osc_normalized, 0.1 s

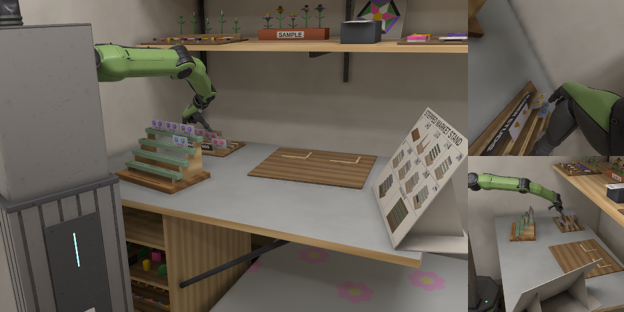R 353 -763 100, 18 -47 -86, 93 36 0, 72, tips 15 -12 123, 15 105 124, 6 43 75, -10 40 66. Base. Camera -1162 352 559, 72 -63 -30, -66 -75 -3

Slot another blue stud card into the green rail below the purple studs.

[-0.004, 0.005, -0.034, -0.021, -0.010, -0.011, -0.21, 0.000, 0.014, 0.007, 0.000, -0.027, 0.004, 0.000, 0.000, 0.000, 0.000, 0.000, 0.000, 0.000, 0.000, 0.000]
